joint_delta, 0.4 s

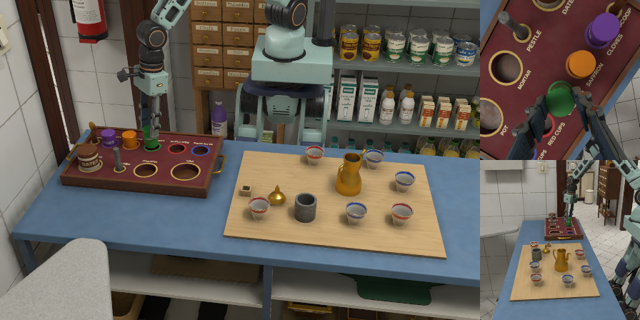R joints 35 36 -11 100 10 37 -7, 431 -369 102, 10 -10 -99, -69 -73 0, 41. Torso joints 417. Base. Camera 1681 76 904, -81 -11 -58, -14 99 0

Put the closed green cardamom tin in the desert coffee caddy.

R502505502501501493498489 B500500500
